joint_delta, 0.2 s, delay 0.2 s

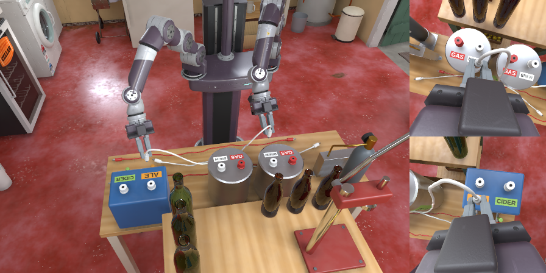R joints 35 42 -4 92 51 33 -92, 570 -431 1034, 59 11 -80, 28 -96 7, 17. L joints -26 21 11 106 -70 24 92, 538 52 1052, 62 13 -77, 10 -99 -8, 17. Torso joints 716. Base. Camera 1293 -303 1860, -68 9 -72, 14 99 -1

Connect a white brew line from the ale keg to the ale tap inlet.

R470585492402605485516483 L547601477403370477648484 B500500500
